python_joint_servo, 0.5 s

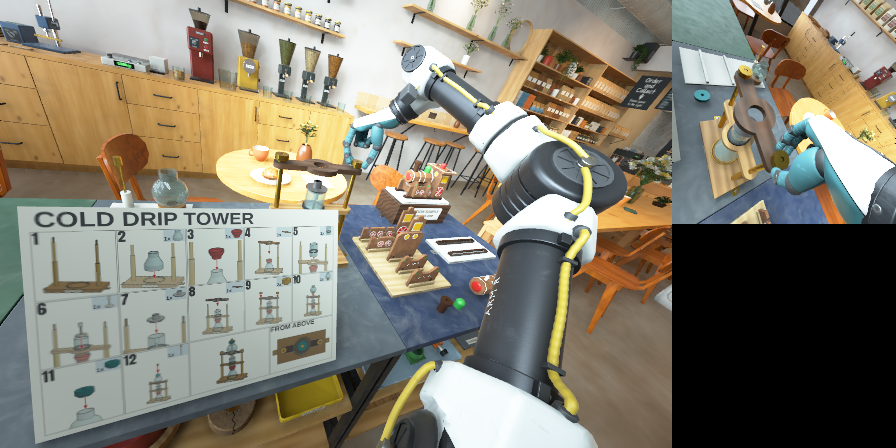R joints 22 121 65 133 -75 -28, 433 -636 1071, 1 0 -100, 99 10 1, 25, tips 15 26 124, 24 66 125, 6 66 125, -10 40 66, -22 40 59. Torso joints 138. Base. Head -57 23. Camera 179 -84 1239, 37 -77 -51, -81 -54 23
arm.servo_j([0.385, 2.103, 1.141, 2.316, -1.302, -0.486])
arm.gripper.move(0.025)
arm.move_thumb(0.015, 0.026, 0.124)
arm.move_index(0.024, 0.066, 0.125)
arm.move_middle(0.006, 0.066, 0.125)
arm.move_ring(-0.010, 0.040, 0.066)
arm.move_little(-0.022, 0.040, 0.059)
torso.move(0.138)
base.move(0.000, 0.000, 0.000)
head.move(-1.000, 0.398)

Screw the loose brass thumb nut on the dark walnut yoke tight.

arm.servo_j([0.635, 1.937, 1.513, 1.649, -1.360, 0.404])
arm.gripper.move(0.006)
arm.move_thumb(0.018, 0.060, 0.111)
arm.move_index(0.022, 0.050, 0.120)
arm.move_middle(0.005, 0.049, 0.118)
arm.move_ring(-0.010, 0.040, 0.061)
arm.move_little(-0.021, 0.040, 0.055)
head.move(-0.998, 0.399)
